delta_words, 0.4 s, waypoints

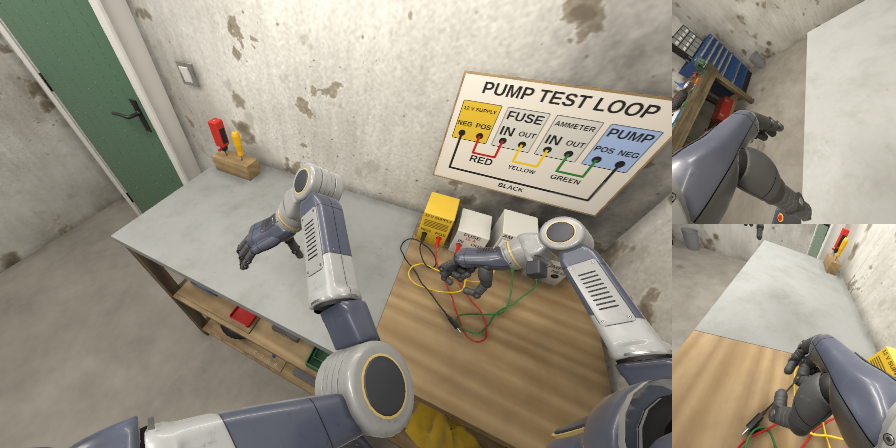R 286 563 329, -21 94 -26, -78 0 62, 12, tips 18 28 106, 17 66 108, 6 44 74, -10 40 66, -22 39 60. L -145 490 376, 0 100 1, 100 -1 3, 96, tips 15 12 123, 21 -106 124, 4 -106 125, -13 -107 122, -28 -104 102. Base. Camera 686, 0 72 70, 100 0 0

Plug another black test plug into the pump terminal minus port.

R right 15 down 50 near 5 tipaway 7 ccw 29 tipright 3 open 1t500501500i500500500m500500500r500501499l500500500 L left 1 up 1 near 1 tipaway 0 B500500500
